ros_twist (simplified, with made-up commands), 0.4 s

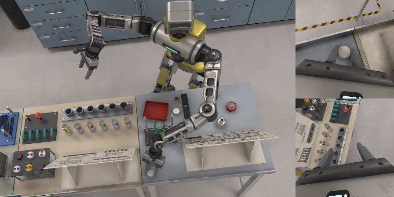R 495 -301 297, 52 -24 -82, -41 -91 0, 74. L 679 252 22, 56 12 -82, 21 -98 0, 39. Base. Camera 954 598 1625, -34 -34 -88, -59 80 -8

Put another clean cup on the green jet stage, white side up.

right_twist: {linear: {x: 0.000, y: 0.000, z: 0.000}, angular: {x: 0.00, y: 0.00, z: 0.00}}
right_gripper: {position: 0.074}
left_twist: {linear: {x: -0.010, y: 0.012, z: 0.084}, angular: {x: 0.00, y: 0.00, z: -0.02}}
left_gripper: {position: 0.001}
cmd_vel: {linear: {x: 0.000, y: 0.000}, angular: {z: 0.000}}
